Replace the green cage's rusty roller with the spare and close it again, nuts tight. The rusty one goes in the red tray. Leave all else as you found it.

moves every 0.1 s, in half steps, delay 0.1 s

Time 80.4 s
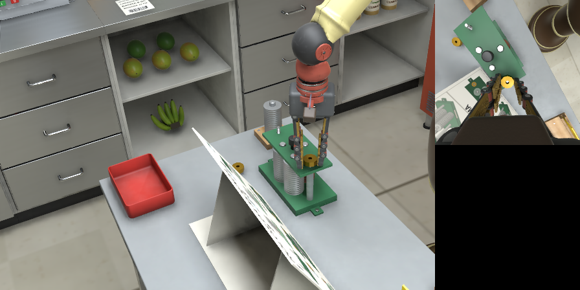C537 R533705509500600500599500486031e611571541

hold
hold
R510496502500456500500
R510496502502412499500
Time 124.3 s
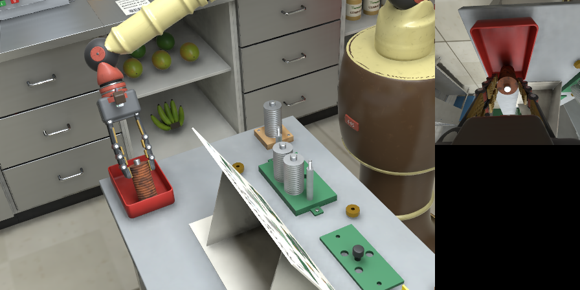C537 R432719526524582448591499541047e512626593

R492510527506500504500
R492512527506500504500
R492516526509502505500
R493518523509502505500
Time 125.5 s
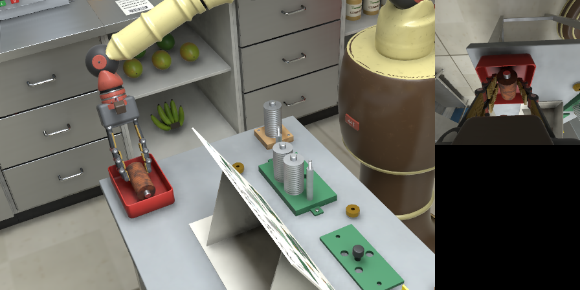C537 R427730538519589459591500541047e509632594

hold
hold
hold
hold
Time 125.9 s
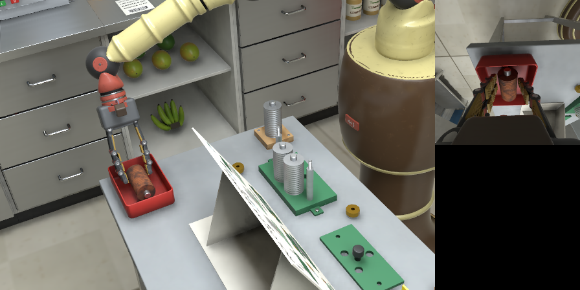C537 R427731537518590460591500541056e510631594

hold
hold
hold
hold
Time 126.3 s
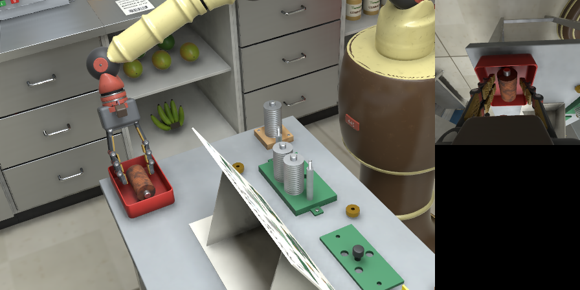C537 R427731537518590460591500541061e510631594

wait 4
R505496502
hold
hold
hold
R503476501
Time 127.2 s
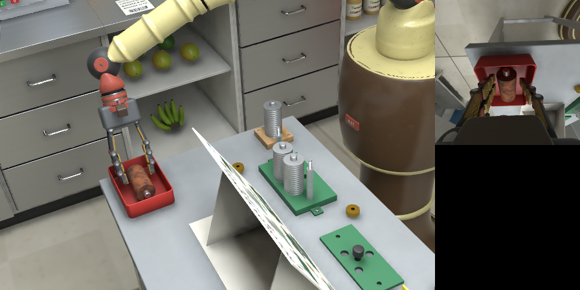C537 R428731537518590460591500541060e510631594

R503452501
R503424501
R505408502
R511398504500498500500
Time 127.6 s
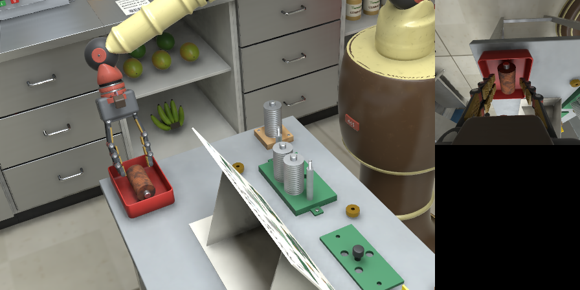C537 R427722537518590460591500541061e511625594

R516398506499494503500
R532408512501484508500
R551426521503474512504
R572448529504464518500
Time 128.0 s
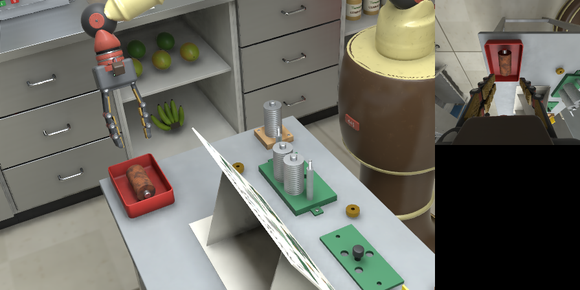C537 R431702539517590461589503546061e517610596

R589470537504456520500
R597484540505452522500
R597494542507450521500
R597498542507448521500
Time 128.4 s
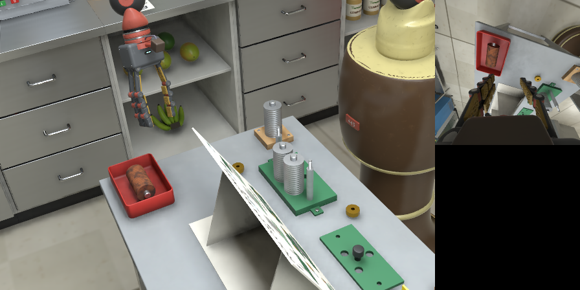C537 R448694546514594468569514571065e532589599

R597498540508448518500
R597498542510448517500
R597498542509448516500
R597498542508448514500
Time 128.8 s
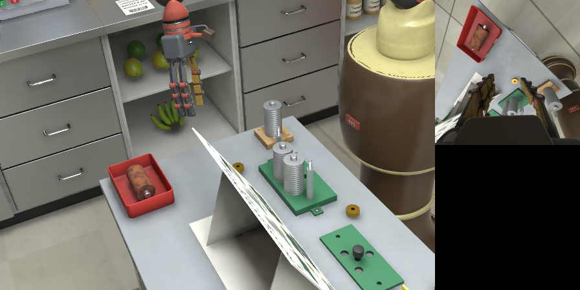C537 R469694555509597477534519592064e549574602

R596496543510446513500
R596498543512446512500
R596498543512446512500
R597498542511446510500
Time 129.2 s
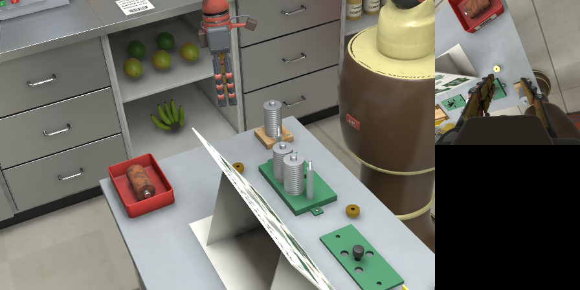C537 R490694565506599486493514599064e567564606

R595496541512448508500
R584496537511454506500
R569498533511462504500
R545504524507472501500
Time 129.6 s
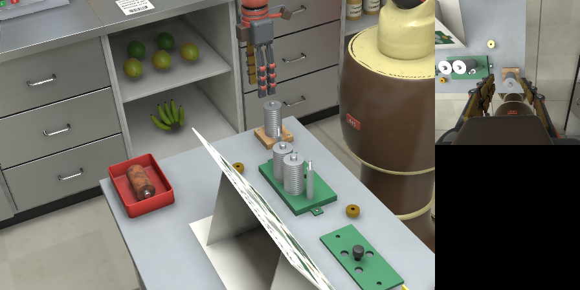C537 R510694573501600495455505589065e584558611

R525506511504482500500
R509504505504492498500
hold
R502498504
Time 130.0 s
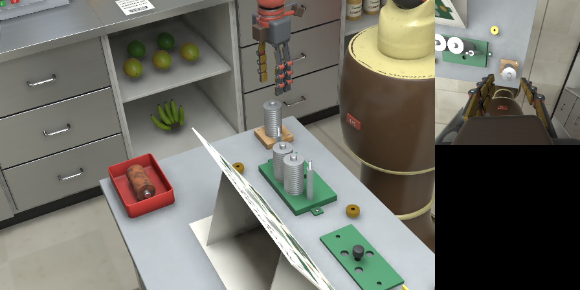C537 R517696576500600500442500581064e588557612

R503496503500500500500
R503500503500500500496
R500516504
R499534507
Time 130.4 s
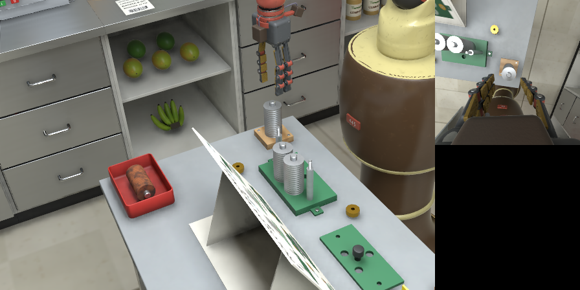C537 R517696576501600500442500581064e588557612

R497546508
R496550506499500503500
R500552504
R503548503
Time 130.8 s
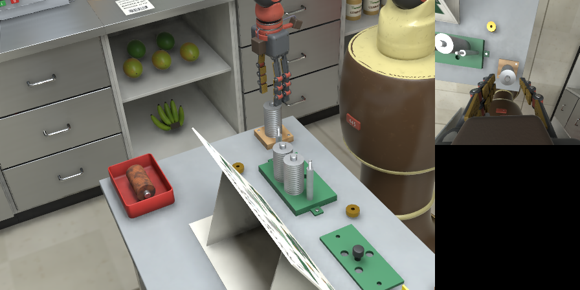C537 R516706577501600500442500581060e582560609

R503540501
R501532502500498500470
R501518502
hold
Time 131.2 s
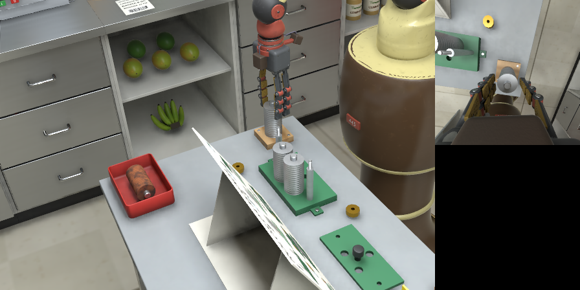C537 R517715577501600500441500581061e576564606

hold
R502496504498502501500
hold
R501498502500500500500
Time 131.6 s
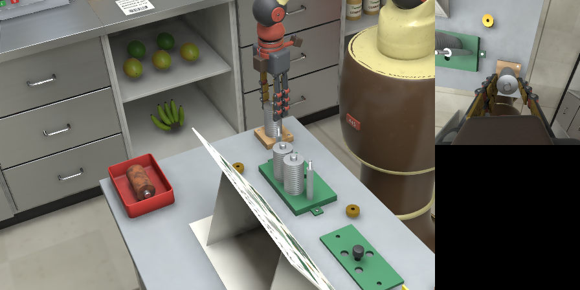C537 R517716577500600500442500581047e575565606

hold
hold
R501478502
R502456504
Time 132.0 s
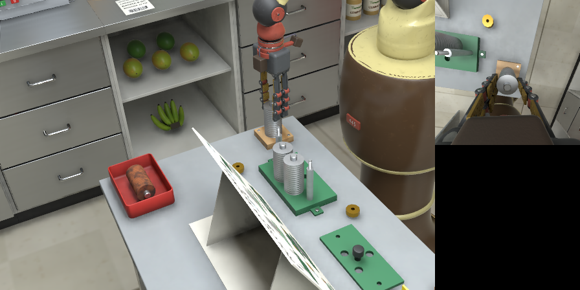C537 R517716577500600500442500581047e575565606

R499428503
R501404502
R502398499
R502404495
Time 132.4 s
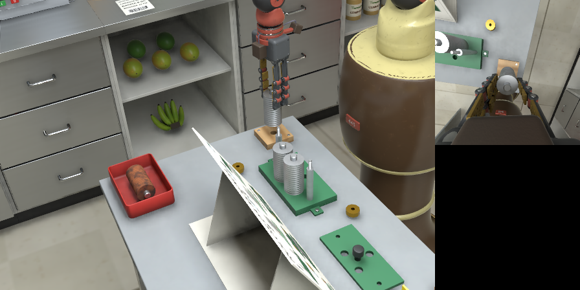C537 R517705577501600500442500581047e583560610

R507414482
R511418465
R519432444
R527448427
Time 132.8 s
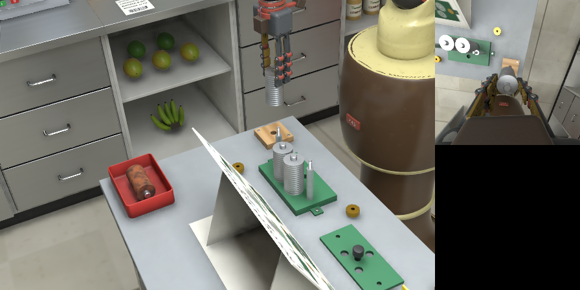C537 R518687573501600500442500581047e593555613

R532468414
R534482408
R535488406
R533486407
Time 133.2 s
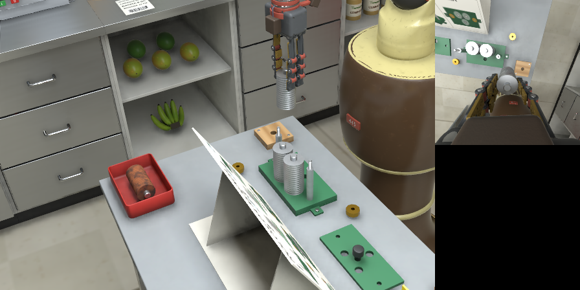C537 R525682555500600501442499581047e594555609

R534488413
R531488421
R523488439
R515488459
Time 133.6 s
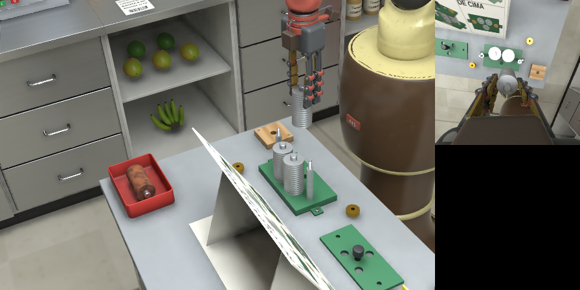C537 R532682536500600501442499581047e593556602

R507488482
hold
hold
hold
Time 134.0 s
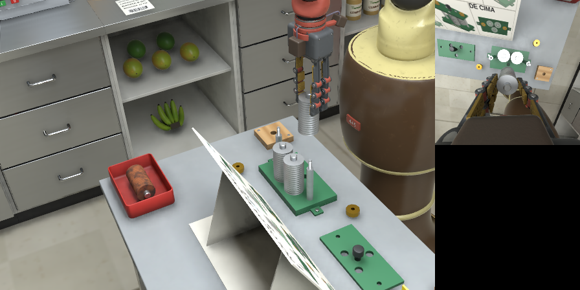C537 R534681530500600500442500581047e592557599

hold
hold
R499490503
R497490503
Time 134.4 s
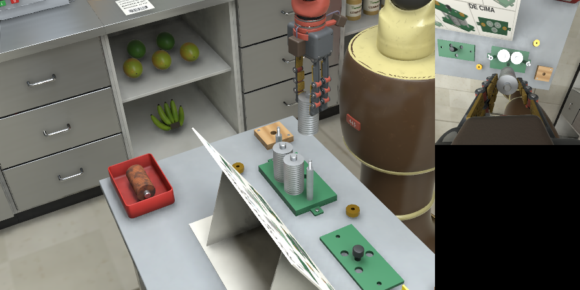C537 R534681530500600500442500581047e592557599

hold
hold
hold
R502506504
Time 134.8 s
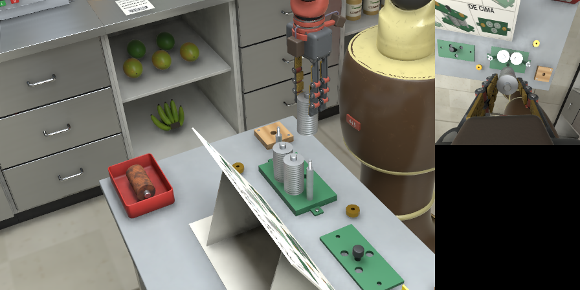C537 R534681530500600500442500581047e592557599

R502526505
R503542507
R501548506
R500554504
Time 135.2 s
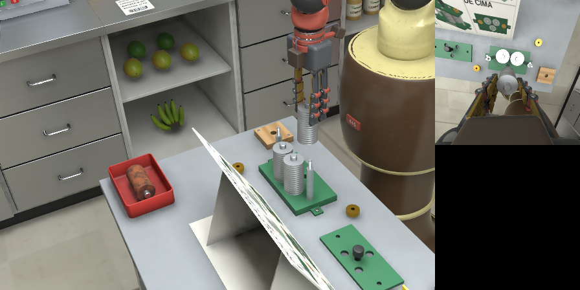C537 R534690530500600500442500581047e590558597

R499556503
R496554500
R491550500
R494540501
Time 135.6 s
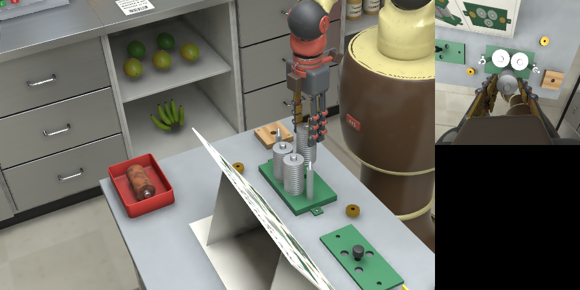C537 R533705530500600500442500581047e584563591

R499528503
R501508502
hold
hold
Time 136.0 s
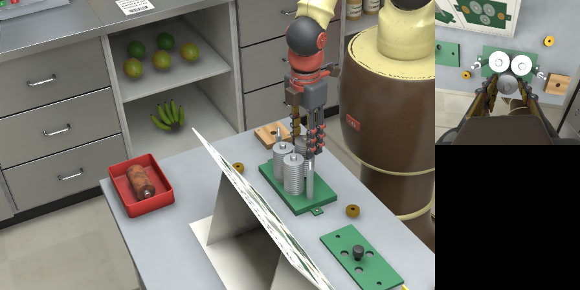C537 R532712530500600500442500581047e581567586

R502488504
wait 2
R502492504
R502496504
R502500504
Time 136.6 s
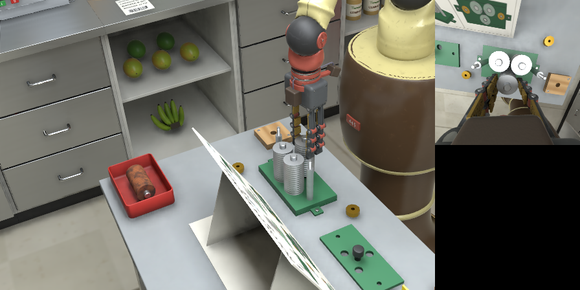C537 R532712530500600500442500581047e581567586

R502500504
R502500504
R502500504
R501500502
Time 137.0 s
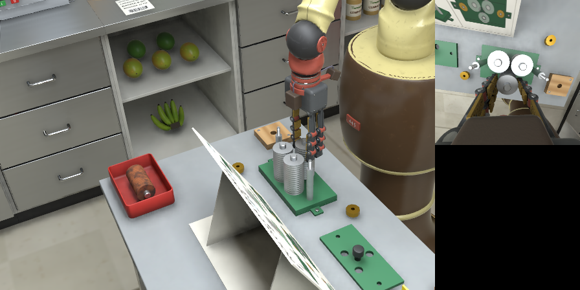C537 R532714530500600500442500581047e580568585

R501500502
R501500502
R501500502
R502498504
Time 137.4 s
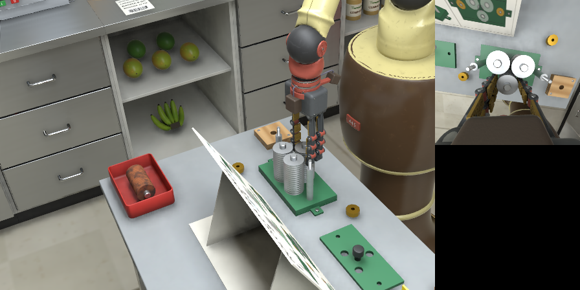C537 R532716530500600500442500581047e579569584

R503500503
R503502503
hold
hold
